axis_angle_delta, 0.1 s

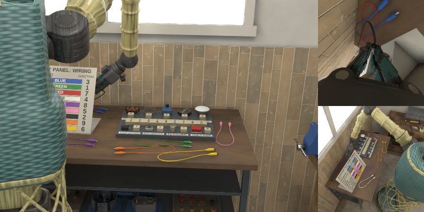R 758 -311 134, 25 70 -67, -95 6 -30, 11. Base. Camera -1227 -275 775, 92 -16 -35, -17 -99 2

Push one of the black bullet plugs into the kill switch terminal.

position: -2.0 -6.1 0.1; rotation: -0.81 -0.47 0.33 9.0; gripper: 0.0
base: 0.0 0.0 0.0
